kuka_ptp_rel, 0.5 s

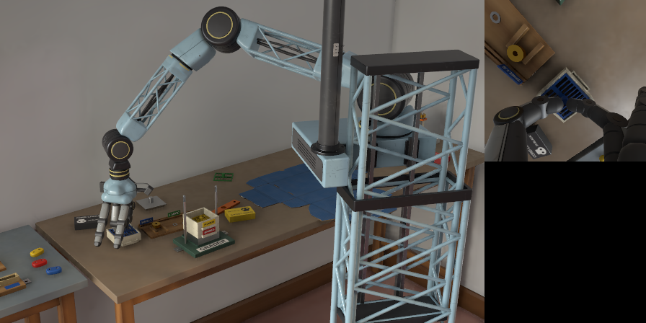R joints -53 70 29 79 -43 41 -57, 316 730 42, 0 1 -100, -91 42 0, 4, tips 0 -16 158, 30 126 156, 0 12 161, -30 126 156. Torso joints 629. Base. Camera -1707 789 1078, 90 -20 -38, -21 -98 0

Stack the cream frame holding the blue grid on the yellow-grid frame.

PTP_REL {A1 -0.32, A2 1.20, A3 -0.44, A4 -0.80, A5 -0.24, A6 -0.56, A7 0.01}
GRIP(0.0)
